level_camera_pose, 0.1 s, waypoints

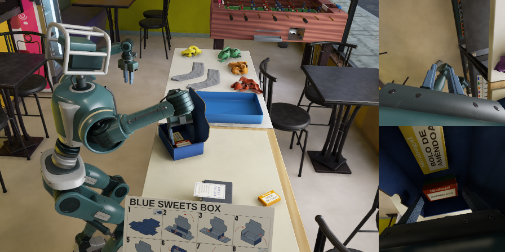R -5 898 1286, 19 88 -43, 92 0 38, 90. L -324 827 1761, -3 100 -5, 85 0 -52, 26. Base. Camera 964, 2 54 84, 100 -3 0
R499724571519588457592500538090 L419707690497600495585500448026 B500500500

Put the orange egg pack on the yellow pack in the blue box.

R501711563517591461595495531087 L419707690498600496585500448026
